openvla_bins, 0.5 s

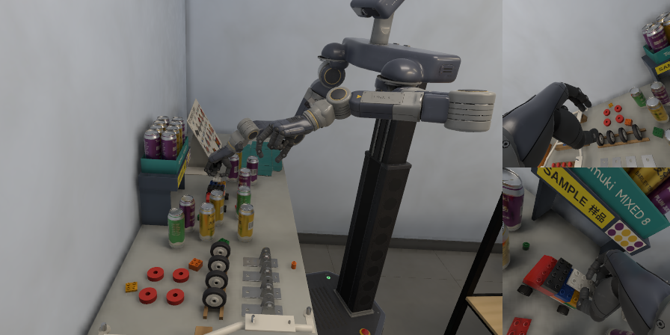R -136 40 1428, -5 91 42, -100 -6 1, 8, tips 17 31 107, 18 62 107, 6 44 66, -10 42 59, -21 41 53. L 52 -35 981, -42 86 29, 87 29 40, 41, tips 15 -19 124, 24 -75 126, 7 -75 126, -10 -40 66, -21 -39 60. Base. Camera 1568, 6 -91 -42

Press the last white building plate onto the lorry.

128 129 128 128 128 128 14 128 126 129 127 129 129 128 127 130 128 128 129 128 127 130 128 128 128 128 128 128 111 128 128 128 128 128 128 128 128 128 128 128 128 128 128 128 128 128 128
